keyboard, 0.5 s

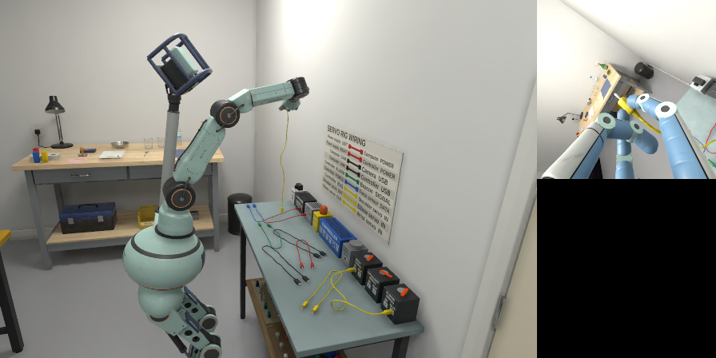R 96 190 1726, -15 42 89, 12 91 -41, 18, tips 0 28 101, 13 2 146, -11 1 144. Base. Camera 795, 1 32 95, 100 -3 0

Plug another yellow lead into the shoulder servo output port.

> r11 i2 e1 x15
